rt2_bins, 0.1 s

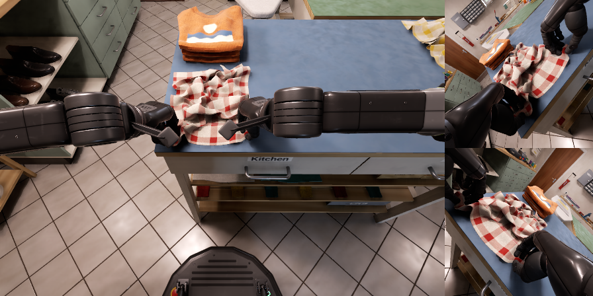R 433 -63 874, 4 1 -100, 95 30 5, 7, tips 16 40 121, 21 60 124, 4 63 124, -13 62 122, -28 64 109. L 419 134 874, 4 -1 -100, -95 31 -4, 8, tips 16 -39 121, 21 -60 123, 4 -64 124, -12 -62 122, -28 -64 110. Base. Head 0 52. Camera 117 0 1302, 54 0 -84, 0 -100 0

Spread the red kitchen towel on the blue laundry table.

0 128 128 128 128 128 128 245 128 128 128 128 128 128 128 127 128 128 128 128 128 128 128 129 128 129 128 128 128 242 128 128 128 128 128 128 128 128 128 128 129 128 128 129 128 128 128 128 128 128
